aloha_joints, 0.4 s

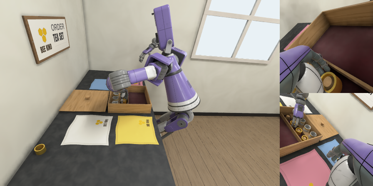R joints 41 86 12 127 114 -76 -17, 365 -260 283, 0 0 -100, 53 85 0, 96, tips 15 -12 123, 21 106 124, 4 106 125, -13 107 122. L joints -47 105 43 128 103 -33 -50, 331 192 40, 0 0 -100, -10 99 0, 50, tips 15 -14 125, 24 -79 125, 6 -79 125, -10 -40 64. Torso joints 410. Base. Camera -171 985 648, 36 -79 -49, -88 -46 10
[-0.827, 1.827, 0.754, 2.236, 1.792, -0.576, -0.875, 0.53, 0.015, -0.014, 0.125, 0.024, -0.079, 0.125, 0.006, -0.079, 0.125, -0.010, -0.040, 0.064, 0.708, 1.508, 0.210, 2.222, 1.989, -1.333, -0.303, 1.00, 0.015, -0.012, 0.123, 0.021, 0.106, 0.124, 0.004, 0.106, 0.125, -0.013, 0.107, 0.122, 0.410, 0.000, 0.000, 0.000]

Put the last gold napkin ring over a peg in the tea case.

[-0.769, 1.794, 0.767, 2.267, 1.806, -0.636, -0.853, 0.53, 0.015, -0.014, 0.125, 0.024, -0.080, 0.125, 0.006, -0.079, 0.125, -0.010, -0.040, 0.066, 0.708, 1.506, 0.212, 2.222, 1.988, -1.336, -0.302, 1.00, 0.015, -0.012, 0.123, 0.021, 0.106, 0.124, 0.004, 0.106, 0.125, -0.013, 0.107, 0.122, 0.410, 0.000, 0.000, 0.000]
